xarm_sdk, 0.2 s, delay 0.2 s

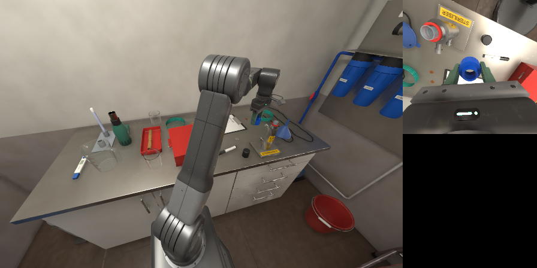R 411 -479 201, 1 0 -100, -41 91 0, 47. Base. Camera -87 -26 610, 74 -21 -64, -28 -96 0
arm.set_servo_cartesian([411.0, -478.6, 200.7, -179.9, 0.3, -155.8])
arm.set_gripper_position(363)
base.move(0.0, 0.0, 0.0)

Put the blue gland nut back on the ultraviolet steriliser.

arm.set_servo_cartesian([372.3, -549.2, 240.9, -180.0, 0.3, -160.4])
arm.set_gripper_position(287)
base.move(0.2, 0.0, 0.0)
